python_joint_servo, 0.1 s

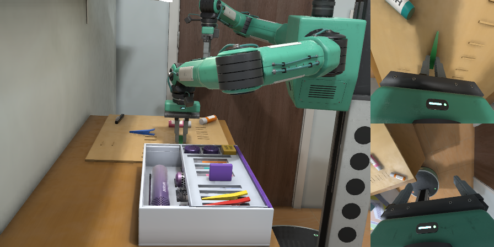R joints 97 58 -77 123 -76 103 -112, 458 -253 242, 0 0 -100, 0 -100 0, 110. L joints 87 54 -101 119 82 -79 165, 493 238 28, 0 0 -100, 99 16 0, 13. Torso joints 566. Base. Camera 338 1508 448, 11 -95 -28, -99 -12 5
right.servo_j([1.701, 1.004, -1.350, 2.149, -1.334, 1.804, -1.963])
right.gripper.move(0.110)
left.servo_j([1.517, 0.936, -1.757, 2.069, 1.425, -1.385, 2.876])
left.gripper.move(0.013)
torso.move(0.566)
base.move(0.000, 0.000, 0.000)

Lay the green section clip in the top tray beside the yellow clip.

left.servo_j([1.526, 0.940, -1.750, 2.072, 1.437, -1.395, 2.874])
left.gripper.move(0.010)
